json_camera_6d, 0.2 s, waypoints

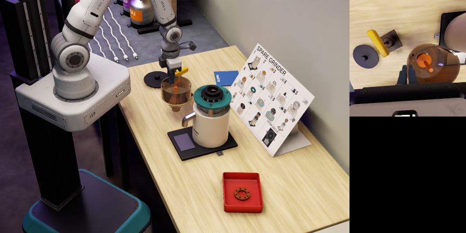R -15 -146 2030, 0 76 65, 35 61 -71, 4. Base. Camera 1343, 0 -76 -64
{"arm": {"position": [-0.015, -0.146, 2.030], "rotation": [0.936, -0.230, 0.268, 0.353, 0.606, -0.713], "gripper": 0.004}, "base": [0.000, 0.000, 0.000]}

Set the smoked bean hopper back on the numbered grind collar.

{"arm": {"position": [-0.011, -0.183, 1.995], "rotation": [0.935, -0.231, 0.269, 0.354, 0.603, -0.715], "gripper": 0.000}, "base": [0.000, 0.000, 0.000]}
